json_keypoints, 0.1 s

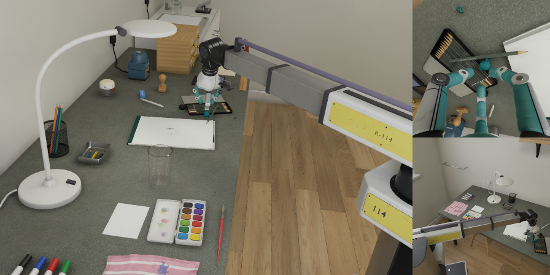R 28 -871 57, -15 -22 -97, 99 -10 -13, 33, tips 0 -25 146, 21 12 146, -21 12 146. Camera 974 303 752, -55 -68 -49, -80 60 6
{"arm": {"points": [45.8, -844.9, 173.3, 2.0, -868.0, 60.8, 54.5, -873.5, 54.1], "thumb": [0.0, -24.5, 146.4], "index": [21.4, 12.4, 146.1], "middle": [-21.4, 12.1, 146.1]}}

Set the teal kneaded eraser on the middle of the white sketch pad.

{"arm": {"points": [45.7, -845.0, 144.6, 2.0, -867.8, 32.0, 54.6, -873.4, 25.3], "thumb": [0.0, -24.3, 146.4], "index": [21.6, 12.7, 146.2], "middle": [-21.7, 12.4, 146.2]}}
